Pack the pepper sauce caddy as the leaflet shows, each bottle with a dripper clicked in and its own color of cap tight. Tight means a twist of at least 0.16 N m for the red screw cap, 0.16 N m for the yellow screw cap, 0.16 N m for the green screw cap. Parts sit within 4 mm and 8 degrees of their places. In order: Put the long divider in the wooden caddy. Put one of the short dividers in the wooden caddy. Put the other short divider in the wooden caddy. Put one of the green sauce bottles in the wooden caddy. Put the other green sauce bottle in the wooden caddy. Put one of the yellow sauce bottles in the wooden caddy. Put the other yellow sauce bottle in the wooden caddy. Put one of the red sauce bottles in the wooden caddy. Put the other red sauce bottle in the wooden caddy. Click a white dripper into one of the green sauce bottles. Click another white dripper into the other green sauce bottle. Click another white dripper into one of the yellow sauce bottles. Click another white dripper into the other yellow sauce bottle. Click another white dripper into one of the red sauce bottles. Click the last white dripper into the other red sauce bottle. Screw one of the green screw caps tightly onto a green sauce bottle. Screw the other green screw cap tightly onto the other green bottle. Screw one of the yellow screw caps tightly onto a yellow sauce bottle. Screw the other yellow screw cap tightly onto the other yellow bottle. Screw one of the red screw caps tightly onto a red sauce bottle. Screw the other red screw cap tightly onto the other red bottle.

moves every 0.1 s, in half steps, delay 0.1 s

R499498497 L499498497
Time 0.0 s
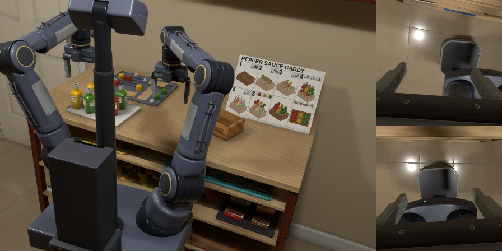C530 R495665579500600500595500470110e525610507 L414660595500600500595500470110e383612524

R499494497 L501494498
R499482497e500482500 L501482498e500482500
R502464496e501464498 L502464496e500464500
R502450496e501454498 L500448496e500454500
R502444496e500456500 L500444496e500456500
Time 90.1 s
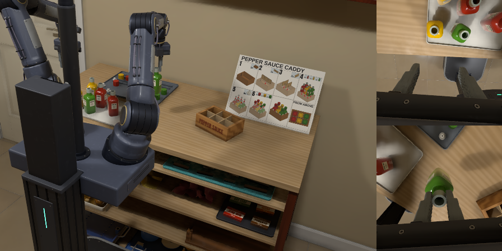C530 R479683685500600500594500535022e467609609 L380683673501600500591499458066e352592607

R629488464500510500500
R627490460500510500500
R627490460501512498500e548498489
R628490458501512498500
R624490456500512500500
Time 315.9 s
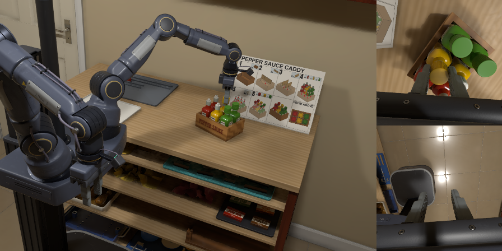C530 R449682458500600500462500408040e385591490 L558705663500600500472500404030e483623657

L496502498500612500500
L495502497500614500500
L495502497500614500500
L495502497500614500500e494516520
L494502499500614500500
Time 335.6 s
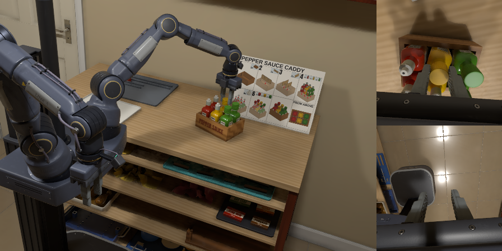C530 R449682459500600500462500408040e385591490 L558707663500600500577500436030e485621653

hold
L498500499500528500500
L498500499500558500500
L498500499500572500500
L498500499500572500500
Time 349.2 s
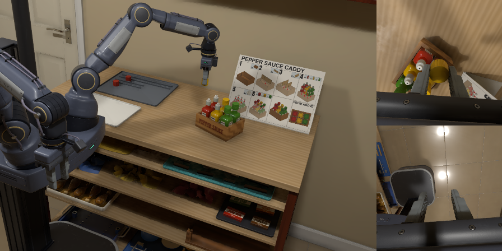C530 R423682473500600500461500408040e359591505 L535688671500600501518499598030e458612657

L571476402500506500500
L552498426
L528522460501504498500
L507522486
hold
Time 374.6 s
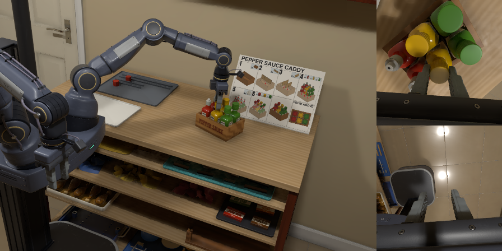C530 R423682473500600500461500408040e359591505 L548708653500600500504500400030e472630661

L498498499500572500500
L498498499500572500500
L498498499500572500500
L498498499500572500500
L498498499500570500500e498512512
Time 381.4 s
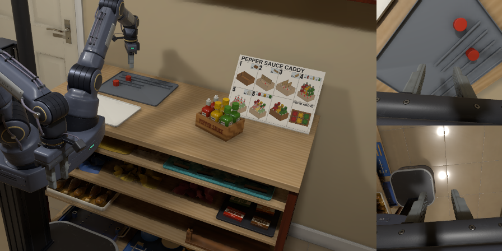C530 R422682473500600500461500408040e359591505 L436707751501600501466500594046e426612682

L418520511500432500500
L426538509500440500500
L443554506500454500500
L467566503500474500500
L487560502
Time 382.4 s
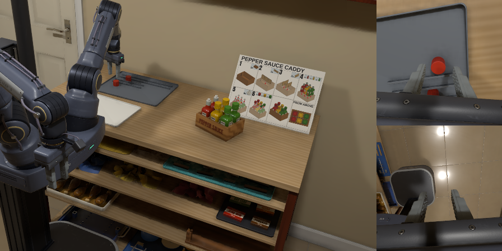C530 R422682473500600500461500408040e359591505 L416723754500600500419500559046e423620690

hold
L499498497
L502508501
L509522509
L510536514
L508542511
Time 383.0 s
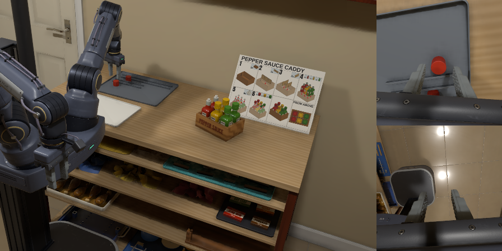C530 R422682473500600500461500408040e359591505 L417727756501600500419500559046e423622691

L503542504
L500538500
L498526499
L498512499
hold
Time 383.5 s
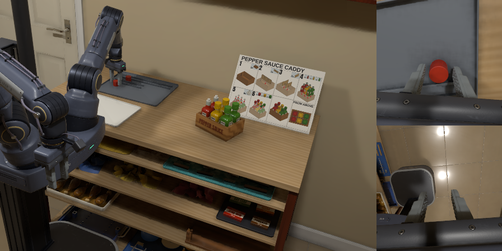C530 R422682473500600500461500408040e359591505 L418736757501600500419500559046e424629695

hold
L499498497500500500460
L498498499500500500460
L498498499500500500460
L498498499500500500460
L499498497500500500470
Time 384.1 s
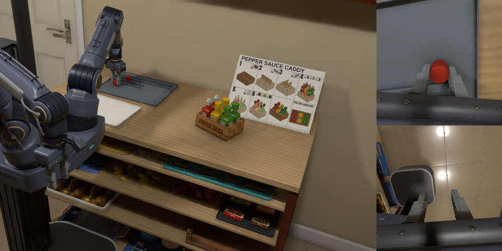C530 R422682473500600500461500408040e359591505 L417736757500600500419500559030e424629695

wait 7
L501500498
hold
hold
hold
L498472499
L505442496
L528420485502506501500
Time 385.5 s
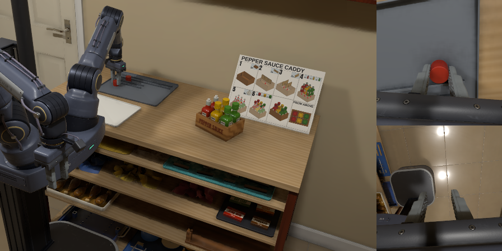C530 R422682473500600500461500408040e359591505 L418735756500600500419500559029e424628695

L559418470500512500500
L588432456500518500500e523446451
L606452447500522500500e525454452
L615464443500524500500e528462456
L614466442499524502500e526470459
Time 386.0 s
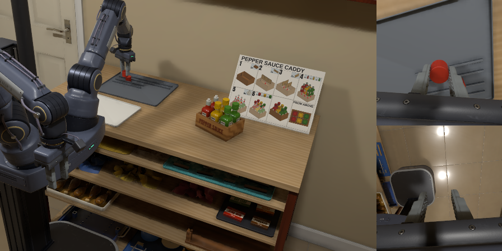C530 R422682473500600500461500408040e359591505 L434717749500600501427500568029e429615683

L610466440500524500500
L611466438498524499500
L610466436498524499500
L610466436500524500500
L609466433500524500500
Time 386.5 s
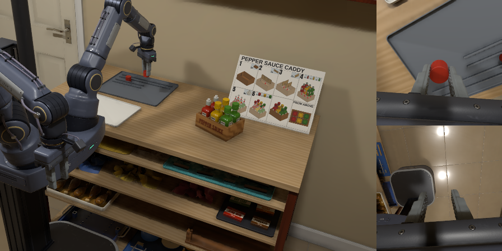C530 R423682473500600500461500408040e359591505 L463709733500600500443500582029e435608673

L607466434500524500500
L606468431500524500500
L605468428500524500500
L601466427498522499500e523506490
L601466428498522499500
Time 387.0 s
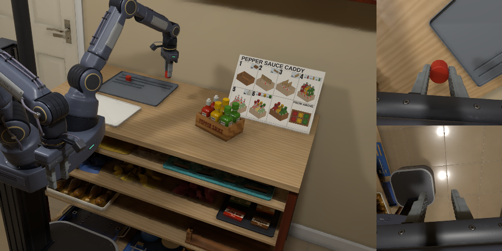C530 R423682473500600500461500408040e359591505 L492701716500600501462499592029e441607667

L599466427500522500500
L602466422500524500500
L597468422501524498500
L595468421499524497500
L597466418498524499500
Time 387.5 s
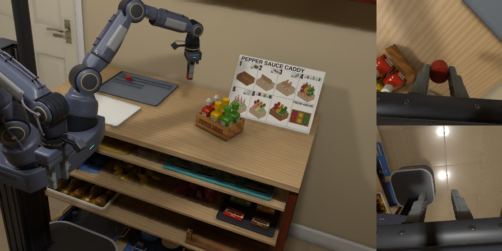C530 R423682473500600500461500408040e359591505 L518692697500600501481499598029e451610663

L594466418500522500500
L594466416500522500500e566544473
L583472424500520500500e564548472
L557498446500516500500e550542478
L532522469501510498500
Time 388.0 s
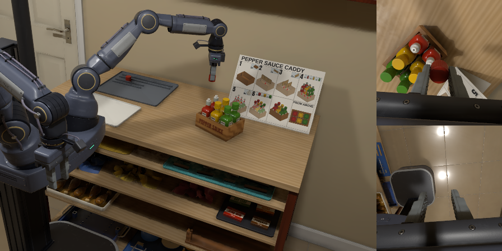C530 R423682473500600500461500408040e359591505 L542684676499600500501500600029e467620657

L510522489
L502508496
hold
hold
L497498501
hold
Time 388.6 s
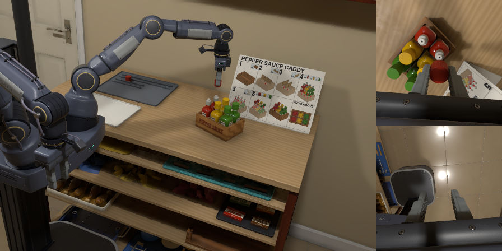C530 R423682473500600500461500408040e359591505 L547688672500600501506499600029e470623655

L496498503
L495496502
hold
hold
hold
L498524499
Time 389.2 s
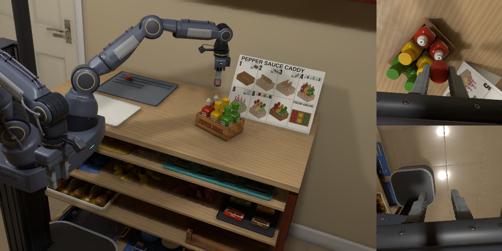C530 R423682473500600500461500408040e359591505 L547688672500600501506499600029e470623655

L498550499
L498562499
L497558501
L497544501
L497528501
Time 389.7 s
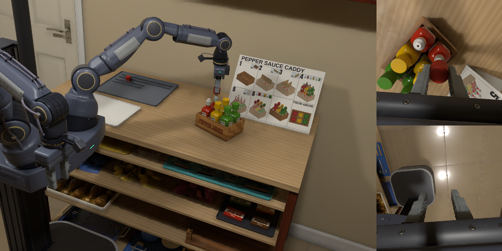C530 R423682473500600500461500408040e359591505 L547699672500600501506499600029e471625656

L498520499
L496518498
L496510498
hold
hold
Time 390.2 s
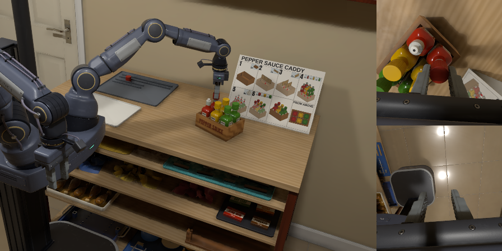C530 R423682473500600500461500408040e359591505 L547705672501600500506500600029e472627657

L497504501499544502500
L497504501499590502500
L497504501499614502500e497512519
L496504500500614500500
L497504501500614500500
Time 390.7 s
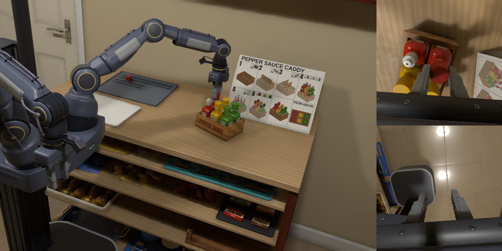C530 R423682473500600500461500408040e359591505 L547705672500600500561500579029e472628659

L497504501502616501500
L497504501502616501500
L497504501500616500500e498512517
L497504501500616500500
L497504501502614501500
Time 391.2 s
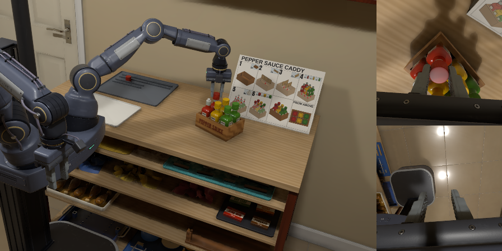C530 R423682473500600500461500408040e359591505 L547705672500600500600500490029e471629662

L498504499502614501500
L498504499502616501500
L497504501500616500500e497514519
L497504501500616500500
L497504501502614501500
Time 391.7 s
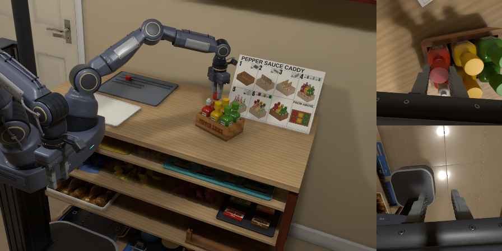C530 R423682473500600500461500408040e359591505 L547705672501600500545500411029e470632665

L498504499502614501500
L496504498502614501500
L496504500502616501500
L496504500502616501500e501516516
L497504501499618502500
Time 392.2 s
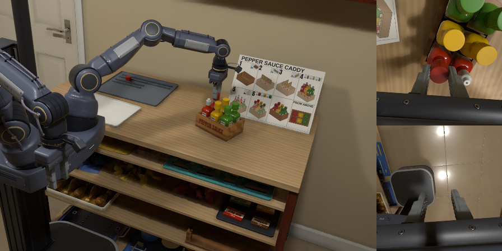C530 R423682473500600500461500408040e359591505 L547705672501600500448501414029e469633668

L497504501499614502500
L496504500500616500500
L496504498502614501500
L496504500502614501500
L496504500502616501500
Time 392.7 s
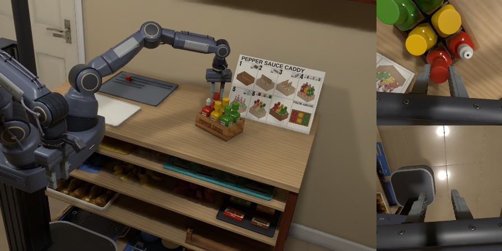C530 R423682473500600500461500408040e359591505 L547705672500600500400500498029e469636671

L496504500500616500500e496516516
L496504500500616500500
L497504501499614502500
L496504500501616503500
L496504500502608501500
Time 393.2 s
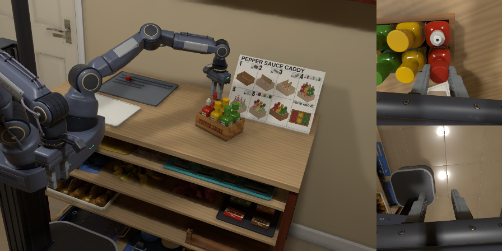C530 R423682473500600500461500408040e359591505 L547705672500600500445500584029e468639673

L496504500500570500500
L496504503499530502500
hold
L496502500
L497498501500500500500
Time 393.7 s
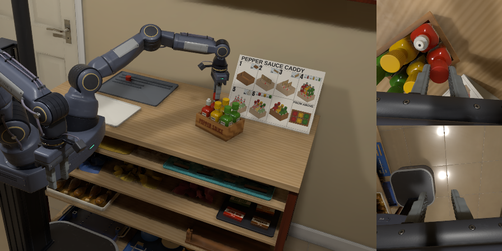C530 R423682473500600500461500408040e359591505 L547705672500600500483500599029e469640674

hold
hold
hold
L498498499500500500510
hold
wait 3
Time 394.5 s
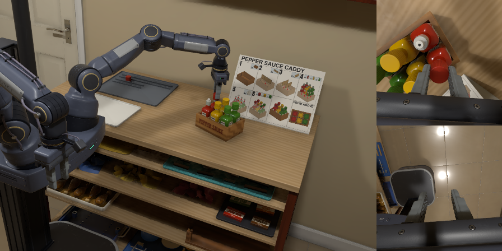C530 R423682473500600500461500408040e359591505 L547705672500600499483501599029e469640674

hold
L496498498501498498500
L496500500503464499500
L496500500502420501500
L496500498500392500500
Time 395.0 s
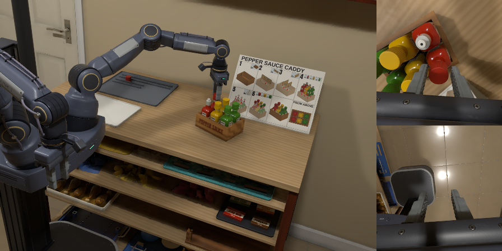C530 R423682473500600500461500408040e359591505 L547706672500600500467500594039e468640674

L496498498498388499500
L497498501501384498500e501494494
L498496499501384498500
L499498497500384500500
L498496499500384500500
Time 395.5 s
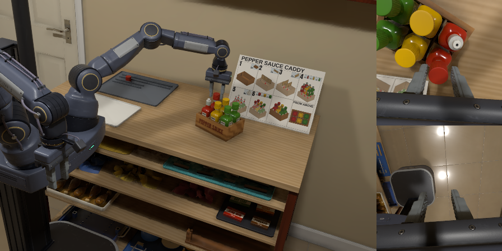C530 R423682473500600500461500408040e359592505 L547706672500600500402500522039e469637672

L497496501500386500500
L497496501501386498500
L498498499501384498500e501494494
L498498499498384499500
L497498501498384499500
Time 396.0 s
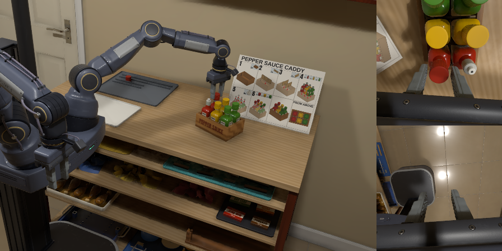C530 R423682473500600500461500408040e359591505 L547705672500600501430501428039e469634669

L497498501500384500500
L496498498500386500500
L498498499501386498500
L497498501501386498500e502494492
L497498501500384500500
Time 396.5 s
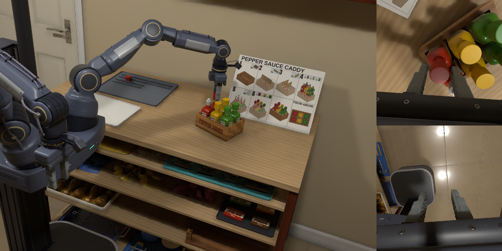C530 R423682473500600500461500408040e359591505 L547706672500600501525501403039e470632666

L497498501498386499500
L498498499498384499500
L496498500501386498500
L496498500501384498500
L496496498500386500500e503496490
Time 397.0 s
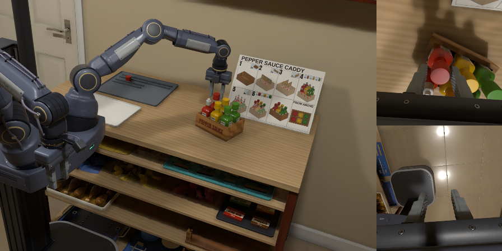C530 R423682473500600500461500408040e359591505 L547706672500600500596500470039e471630663

L497496501500384500500
L498498499500386500500
L496498498501386498500
L496498498501386498500
L496498498499382497461
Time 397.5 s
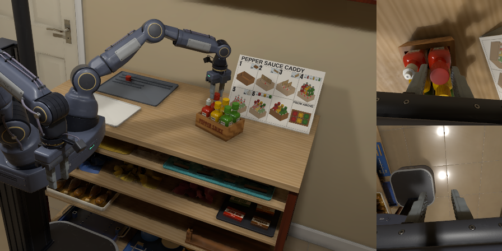C530 R423682473500600500461500408040e359591505 L547706672500600500575500566039e472628659

L498498499499384497500e503496490
L497496501500390500500
L497498501500424500500
L498498499500466500500
hold
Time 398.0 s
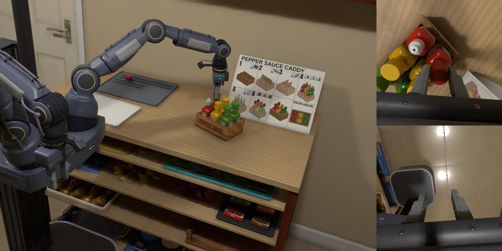C530 R423682473500600500461500408040e359591505 L547705672500600500499500600030e472627656

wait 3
L496498498
hold
hold
L496500498500546500500
L496500498499592502500
L498500499499614502500
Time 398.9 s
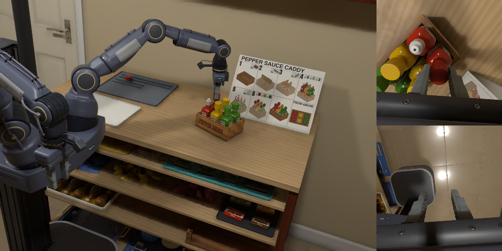C530 R423682473500600500461500408040e359591505 L547705672500600501509499600030e472627656

L498500499499614502500
L496500498500616500500e495508522
L496500500499614502500
L496500500499616502500
L496500498499614502500
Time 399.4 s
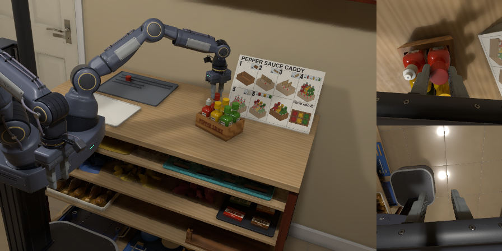C530 R423682473500600500461500408040e359591505 L547706672501600501589499545030e471628660

L496500498499614502500
L496500498501614503500
L495500497501616503500
L495500497501614503500e501516516
L495500497501614503500
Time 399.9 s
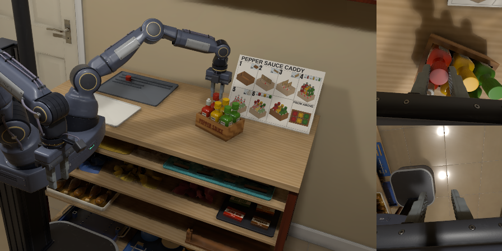C530 R423682473500600500461500408040e359591505 L547706672501600500585499447030e470630663

L496500498501616503500
L496500498501616503500
L496500500501614503500
L494500499501616503500
L494500499501614503500
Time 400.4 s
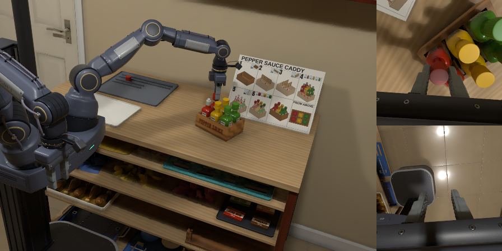C530 R423682473500600500461500408040e359591505 L547706672501600500499500400030e470633666

L496500500502616501500e500514513
L496500500502614501500
L495500502502614501500
L496500503502614501500
L496500503500616500500
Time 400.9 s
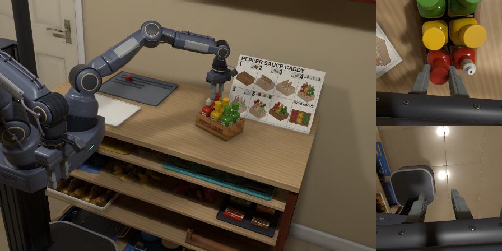C530 R423682473500600500461500408040e359592505 L547706671500600500414500448030e469635669

L496500503500614500500e500514513
L497500501502616501500
L497500501502612501500
L497500501501612498500
L499500502501614498500
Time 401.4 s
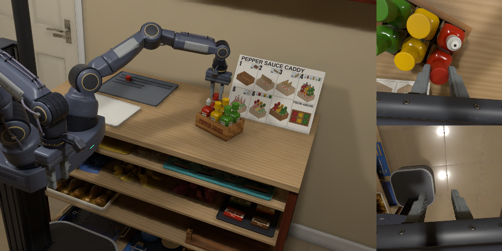C530 R423682473500600500461500408040e359591505 L547706672499600500412499547030e469638672

L499500502500618500500e499516511
L499500502500608500500
L500500500500570500500
hold
hold
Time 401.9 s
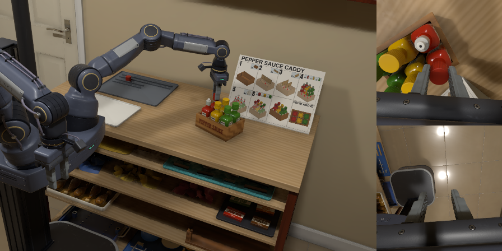C530 R423682473500600500461500408040e359591505 L546706672499600500481500598030e469640674

L498500499499500497500
hold
hold
L499500497500500500510
L499500497500500500509
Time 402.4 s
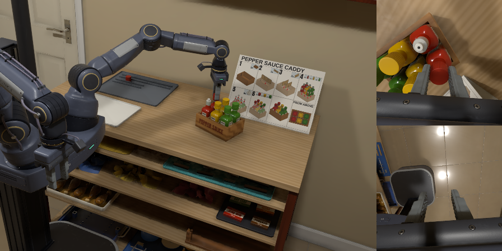C530 R423682473500600500461500408040e359591505 L546706672500600500483500599030e468640674

hold
hold
L498496499501492498500
L498496499501454498500
L498496499500412500500
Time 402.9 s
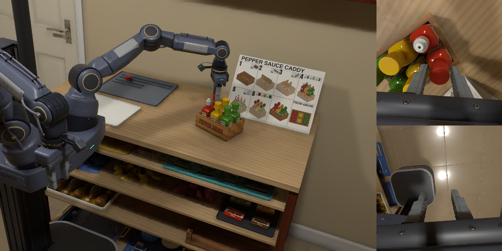C530 R423682473500600500461500408040e359591505 L547707672500600500482500598039e468640674

L498496499498388499500
L498496499499386497500e500492496
L498498499501388498500
L498500499500384500500
L498498499500386500500
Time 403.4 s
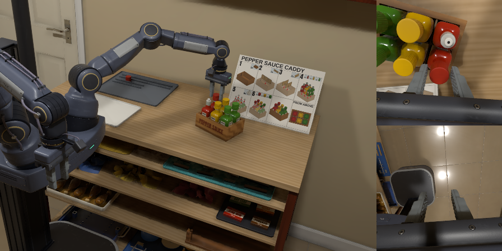C530 R423682473500600500461500408040e359591505 L547706672500600500411500547039e469638672

L498496499500386500500
L498496499500386500500e502496492
L498498499501384498500
L497498501501384498500
L498498499498386499500
